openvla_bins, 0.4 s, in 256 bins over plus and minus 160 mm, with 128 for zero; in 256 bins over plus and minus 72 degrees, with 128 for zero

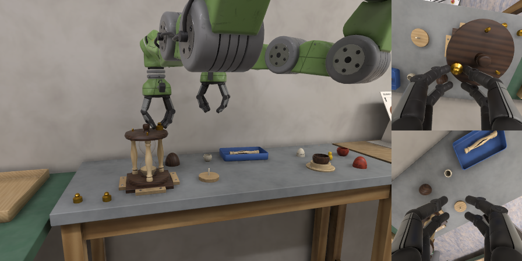R 65 -81 950, 0 98 19, 95 6 -31, 32, tips 19 -24 146, 18 24 146, -18 24 146, -18 -23 146. L -127 -23 865, 1 98 19, -95 7 -32, 21, tips 18 18 147, 18 -19 147, -18 -15 147, -18 16 146. Base. Camera 334, -1 -98 -20

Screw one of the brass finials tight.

128 128 128 128 128 128 65 128 128 128 128 128 128 128 128 128 128 128 128 132 128 129 129 154 133 7 128 120 126 128 139 125 128 135 125 128 121 125 128 128 128
